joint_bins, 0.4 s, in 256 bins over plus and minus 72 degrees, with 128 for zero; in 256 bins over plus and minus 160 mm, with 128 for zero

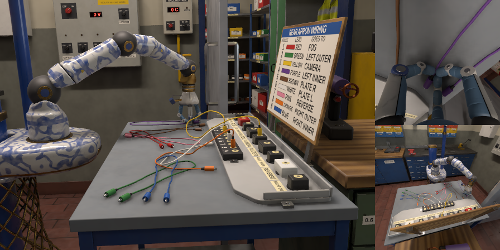R joints -21 56 17 62 -16 64 -55, 583 294 850, 0 0 -100, -5 100 0, 4, tips 0 -14 133, 4 2 133, -10 6 132. Torso joints 494. Base. Camera 518 -1267 1203, 3 97 -22, 100 -4 -3

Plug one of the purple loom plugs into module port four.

128 127 128 127 128 130 128 1 128 129 127 126 127 127 130 126 127 128 128 128 128
